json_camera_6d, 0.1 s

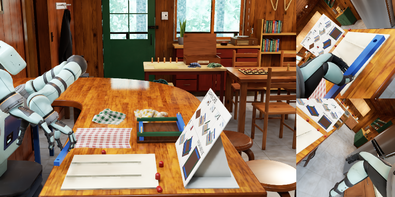R -320 127 1069, 1 97 25, 98 4 -20, 81, tips 13 -10 103, 18 89 104, 3 90 105. L -322 194 1470, 1 97 26, -100 -1 8, 15, tips 13 -26 104, 17 -54 105, 3 -54 105. Base. Camera 1626, 0 -97 -24
{"right": {"position": [-0.320, 0.127, 1.069], "rotation": [0.203, -0.243, 0.949, 0.979, 0.044, -0.198], "gripper": 0.081, "thumb": [0.013, -0.010, 0.103], "index": [0.018, 0.089, 0.104], "middle": [0.003, 0.090, 0.105]}, "left": {"position": [-0.322, 0.194, 1.470], "rotation": [-0.082, 0.256, -0.963, -0.997, -0.014, 0.081], "gripper": 0.015, "thumb": [0.013, -0.026, 0.104], "index": [0.017, -0.054, 0.105], "middle": [0.003, -0.054, 0.105]}, "base": [0.000, 0.000, 0.000]}

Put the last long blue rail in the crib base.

{"right": {"position": [-0.320, 0.127, 1.069], "rotation": [0.203, -0.241, 0.949, 0.979, 0.046, -0.197], "gripper": 0.081, "thumb": [0.013, -0.010, 0.103], "index": [0.018, 0.089, 0.104], "middle": [0.003, 0.090, 0.105]}, "left": {"position": [-0.308, 0.168, 1.501], "rotation": [-0.046, 0.255, -0.966, -0.999, -0.011, 0.045], "gripper": 0.001, "thumb": [0.014, -0.039, 0.100], "index": [0.018, -0.046, 0.102], "middle": [0.004, -0.049, 0.103]}, "base": [0.000, 0.000, 0.000]}
